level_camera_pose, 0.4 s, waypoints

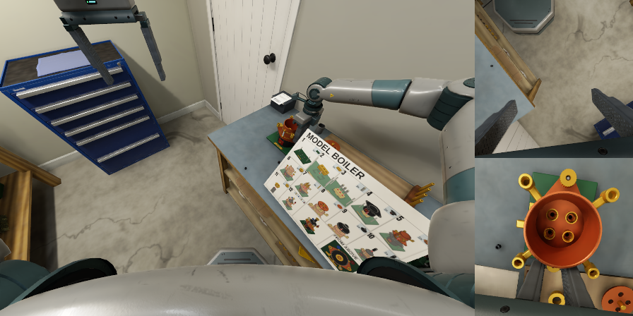R 301 575 540, 0 100 0, 81 0 58, 25. L -278 217 436, 0 100 0, -99 0 -16, 128. Base. Camera 658, 0 81 59, 100 0 0
R575644385500600500581500558025 L430554359500600500401500484128 B500500500

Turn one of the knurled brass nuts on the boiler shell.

R579643381500600500581500558025 B500500501
